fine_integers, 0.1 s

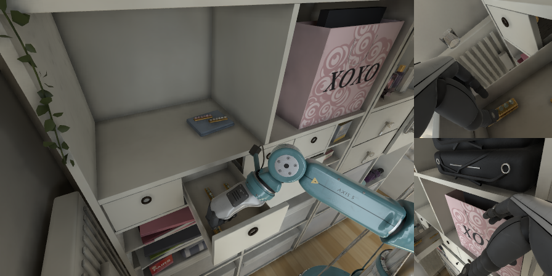R 315 -77 1540, -25 69 -68, 93 37 3, 96, tips 15 -12 123, 21 106 124, 4 106 125. L 271 595 1122, 14 5 -99, 1 -100 -5, 13, tips 15 -27 124, 15 -67 126, 7 -44 74. Camera 36 742 1580, 73 -34 -60, -43 -90 0
31486,-7741,154010,-13364,-19949,-6254,9600,1502,-1199,12308,2122,10561,12426,404,10631,12533,27091,59467,112240,-30840,-56,-2128,1337,1511,-2713,12405,1501,-6721,12564,651,-4380,7435

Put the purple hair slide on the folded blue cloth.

31462,-7720,154027,-13363,-19945,-6256,9600,1500,-1198,12308,2123,10560,12426,403,10630,12534,27024,59536,111893,-30815,-238,-2088,1331,1513,-2686,12403,1490,-6729,12562,647,-4387,7434
